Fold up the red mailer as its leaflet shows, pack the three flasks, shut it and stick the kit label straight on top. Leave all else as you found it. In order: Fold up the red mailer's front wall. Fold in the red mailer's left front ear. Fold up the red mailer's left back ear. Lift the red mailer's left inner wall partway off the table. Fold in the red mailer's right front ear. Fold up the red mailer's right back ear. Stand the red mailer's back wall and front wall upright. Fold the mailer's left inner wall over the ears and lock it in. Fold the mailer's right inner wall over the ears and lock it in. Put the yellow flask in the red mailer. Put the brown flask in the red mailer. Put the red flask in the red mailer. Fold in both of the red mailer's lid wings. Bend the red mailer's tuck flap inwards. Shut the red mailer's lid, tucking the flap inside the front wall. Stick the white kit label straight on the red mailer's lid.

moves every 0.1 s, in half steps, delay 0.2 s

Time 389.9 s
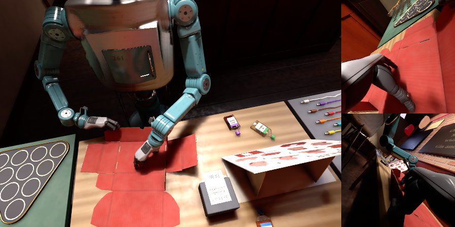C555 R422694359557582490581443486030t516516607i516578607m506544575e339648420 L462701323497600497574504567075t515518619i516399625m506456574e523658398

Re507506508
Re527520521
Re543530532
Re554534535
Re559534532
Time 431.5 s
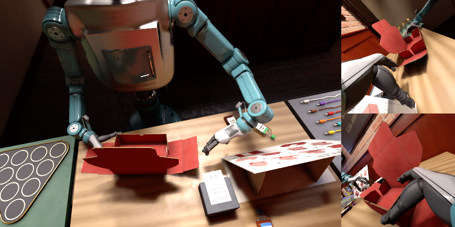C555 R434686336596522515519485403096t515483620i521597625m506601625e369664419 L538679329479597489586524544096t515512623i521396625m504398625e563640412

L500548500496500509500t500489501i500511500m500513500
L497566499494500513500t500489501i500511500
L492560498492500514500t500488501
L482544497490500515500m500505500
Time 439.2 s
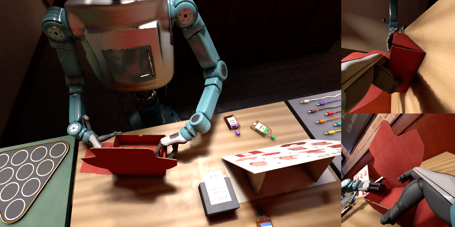C555 R434686336596522515519485403096t516483620i521599625m505602625e368664419 L485695322469575441593536497012t509459620i521433625m504432626e544656413

Lt509478490i499522492m500517493
L507522500
hold
hold
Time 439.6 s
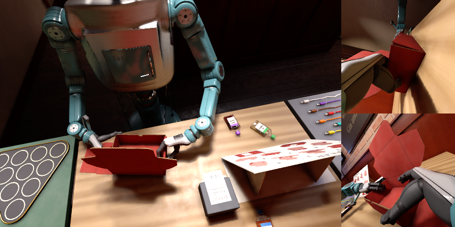C555 R434686336596522515519485403096t516483620i521598626m505602625e368664419 L485695322463572441590543497011t508458619i521432625m504430626e542657414

hold
hold
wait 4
Lt509484493i500519494m501516494
Lt509490497i500514496m501513495
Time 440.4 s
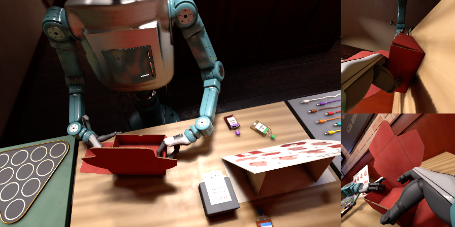C555 R434686336596522515519485403096t516483620i521597626m505601625e368664419 L485695322463572441590543497012t509458619i521432625m504430626e542657414

Lt508495499i500511497m501511496
Lt508498501i500509498m500510497
Lt507500501i500508498m500510497
Lt506501501i500507498m500509497
Lt504500501i500505499m500508498
Lt503500501
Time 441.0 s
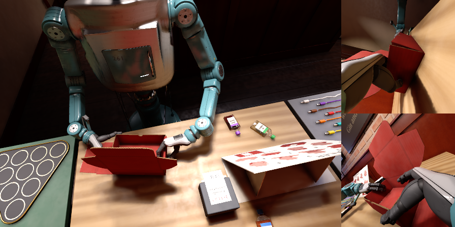C555 R434686336596522515519485403096t516483620i521597626m505601625e368664419 L485696322464572441590543497015t512461621i521432625m504430626e542657414

Li500504499m500507498
Ri500511497m499508498 L506512499t501499500i500504500
hold
Li500503500
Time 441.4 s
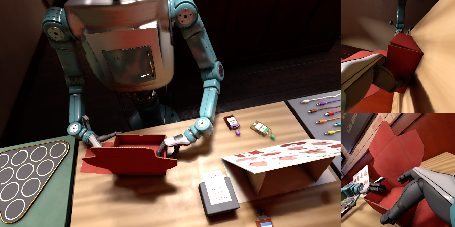C555 R434686336596522515519485403096t516483620i521599625m506602625e368664419 L485697323464573442590543497018t513463622i521431625m504430626e542657414

Rt500502502i500504499m498504500 L506512499502500499500t501500500m501506499
Rm498503500 L503516498
Rt500502501 L502522496t501501500i500502499
Rm498501499
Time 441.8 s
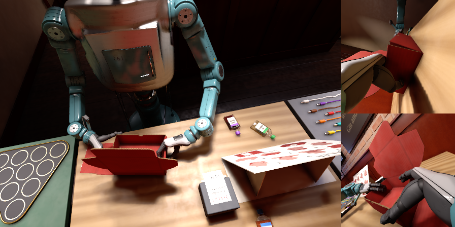C555 R434686336596522515519485403096t515483621i521609623m505610624e368664419 L485697322464573442590543498019t512465623i521432625m504431626e541657414

Rt500502500 L502516499t501500500m500504499
Rm497500500 Lt502499500
hold
Rt500499500 Li500501500
Rm498499500 Lt502499500
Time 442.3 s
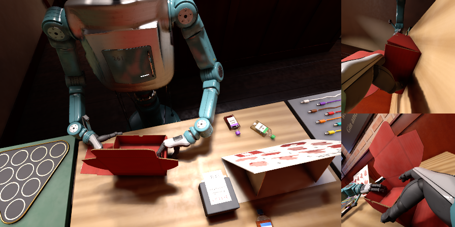C555 R434686336596523515519485403096t515484621i521609623m504610624e368664419 L484698322464574443591542498021t512467623i521432625m504431626e541657414

hold
Rm498499500
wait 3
L504516500
L504522500
L504524500498500489500
L502524499498502478500t504499500m500505498
L500524500498502473500
Rm498499500 L497522499497500472500
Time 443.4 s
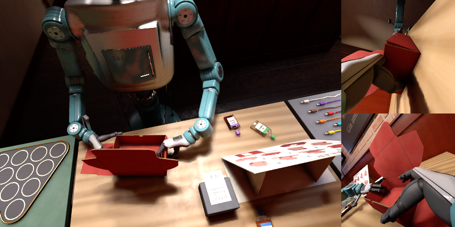C555 R434686336596523515519485403096t515484621i521609623m504610624e368664419 L485699322469576443593536498021t513467623i522431625m504430626e542656413

L497522499495498477500t501500500
L500524500
hold
hold
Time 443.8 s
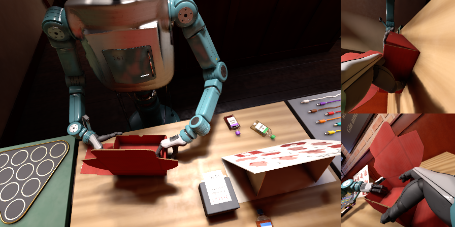C555 R434686336596523515519485403096t515484621i521609623m504609624e368664419 L485699322478579443597525497021t515467623i522430625m504431626e544655411

R500504488503502501500 L504516502497496502500t500496499i499505499m500507498
R502504480 L504510502497494507500t502485495i499513497m500511497
R502504485t499501500m497500500 L504510502496496509500t503472488i499521493m501515495
L504510502497498511500t504468485i499524492m501516494
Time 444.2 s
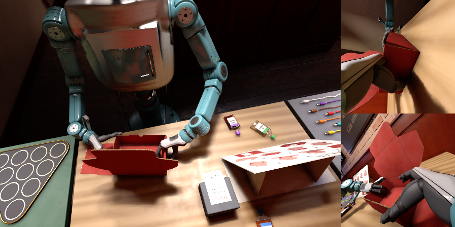C555 R434686334596523514518485403096t515484621i521609623m505609624e369664418 L485699322476579443596528498019t515466623i521432625m504432626e544655412

R501504497t500502500 L504512502497498514500t504468484m501516494
R501504497503502498500m496501500 L505512501496498516500t505467484
Rm496501500 L505516501497498514500
Rt500501501m496501500 L503520501
